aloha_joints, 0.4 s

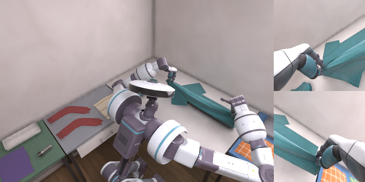R joints 98 64 -61 119 57 -78 51, 719 -291 198, 1 0 -100, 100 1 1, 0, tips 22 46 154, 32 63 155, 6 62 153. L joints 73 51 -25 118 48 -94 37, 718 307 200, 1 0 -100, -100 0 -1, 1, tips 23 -42 154, 36 -61 154, 6 -65 155. Torso joints 400. Base. Camera -397 -530 1292, 48 58 -66, 74 -67 -5
[1.266, 0.896, -0.445, 2.064, 0.836, -1.642, 0.652, 0.01, 0.023, -0.042, 0.154, 0.036, -0.061, 0.154, 0.006, -0.065, 0.155, 1.709, 1.123, -1.065, 2.070, 0.997, -1.362, 0.888, 0.00, 0.022, 0.046, 0.154, 0.032, 0.063, 0.155, 0.006, 0.062, 0.153, 0.400, 0.000, 0.000, 0.000]

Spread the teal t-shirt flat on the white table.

[1.372, 0.846, -0.468, 1.974, 0.840, -1.679, 0.607, 0.00, 0.024, -0.071, 0.143, 0.029, -0.045, 0.147, 0.007, -0.056, 0.150, 1.763, 1.062, -1.042, 1.980, 1.028, -1.404, 0.830, 0.00, 0.025, 0.073, 0.143, 0.029, 0.045, 0.147, 0.007, 0.056, 0.150, 0.400, 0.000, 0.000, 0.000]
